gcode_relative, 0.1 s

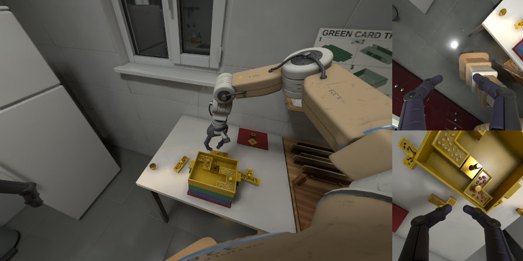R 435 -300 972, 0 3 -100, 14 99 2, 21, tips 0 -19 146, 0 18 147. L 340 265 1166, 0 0 -100, 0 -100 0, 59, tips 0 38 146, 0 -38 146. Base. Head -26 43. Camera 91 -36 1480, 66 -32 -68, -44 -90 0

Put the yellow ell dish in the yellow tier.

T1 G91 G1 X9.7 Y-12.9 Z-13.5 A0.0 B-1.5 C-1.4 S21.3
T2 G91 G1 X0.0 Y0.0 Z0.0 A0.0 B0.0 C0.0 S59.8
